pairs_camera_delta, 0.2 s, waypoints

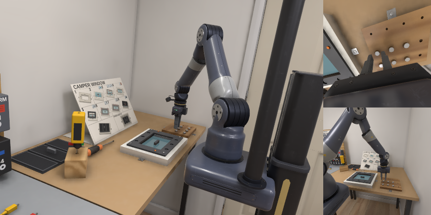R 87 105 1340, -12 96 25, 38 -19 90, 26. Base. Camera 481, 11 -96 -25

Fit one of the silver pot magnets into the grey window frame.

position x=-1 y=+11 z=+3 rotation rx=-0.2 ry=+0.1 rz=-0.4
